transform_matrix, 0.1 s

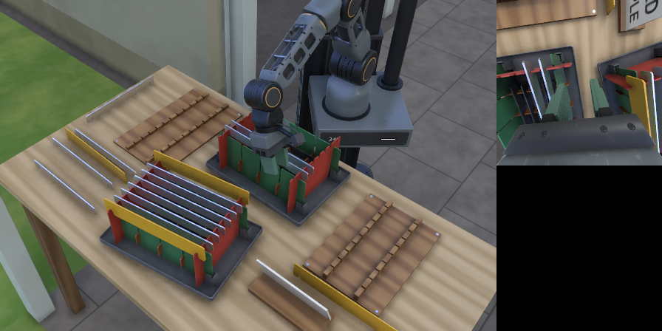R 488 -256 985, 31 18 -93, 76 -64 13, 36. Base. Camera 1446 -340 1952, -70 1 -71, 1 100 0
matrix: 0.573 0.759 0.310 0.488 0.747 -0.639 0.185 -0.256 0.338 0.126 -0.933 0.985; gripper: 0.036
base: 0.000 0.000 0.000

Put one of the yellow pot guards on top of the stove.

matrix: 0.545 0.755 0.365 0.541 0.755 -0.631 0.179 -0.243 0.365 0.178 -0.914 0.984
